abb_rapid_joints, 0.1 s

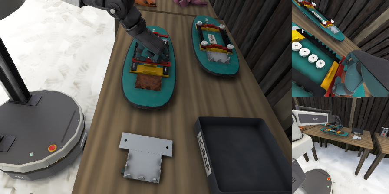R joints 13 83 81 10 -47 -17, 704 -107 929, 0 0 -100, 100 -1 0, 18, tips 16 21 106, 17 75 105, 7 33 70, -8 29 65, -17 31 57. Torso joints 693. Base. Camera 684 -661 1338, 3 68 -73, 99 7 10
MoveAbsJ [12.6,83.4,80.6,10.0,-47.5,-16.7], vmax, fine, tool0;
g_MoveTo 18.0;
Set_thumb [15.7,20.8,105.6];
Set_index [16.6,75.1,105.0];
Set_middle [6.8,32.6,69.7];
Set_ring [-7.7,28.7,65.0];
Set_little [-16.6,30.8,56.6];
Set_torso [693.4];
Set_base [0.0,0.0,0.0];

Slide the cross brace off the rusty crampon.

MoveAbsJ [14.5,85.1,82.9,11.1,-49.5,-18.7], vmax, fine, tool0;
g_MoveTo 2.7;
Set_thumb [16.2,28.8,103.6];
Set_index [17.6,67.4,102.9];
Set_middle [6.8,32.8,69.4];
Set_ring [-7.9,28.1,64.7];
Set_little [-16.2,30.7,57.1];
